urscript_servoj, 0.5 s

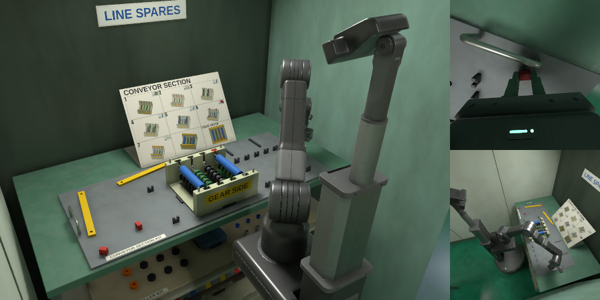R joints 36 55 65 0 59 24, 519 -412 35, 0 0 -100, -87 -49 0, 23. Torso joints 479. Base. Camera -639 606 873, 76 -42 -49, -48 -88 1
servoj([0.6265, 0.9652, 1.1347, 0.0032, 1.0368, 0.4257])
rq_move(202)
set_torso([0.479])
set_base([0.000, 0.000, 0.0000])

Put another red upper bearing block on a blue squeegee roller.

servoj([0.5751, 0.8049, 1.2597, 0.0116, 1.1111, 0.3125])
rq_move(255)
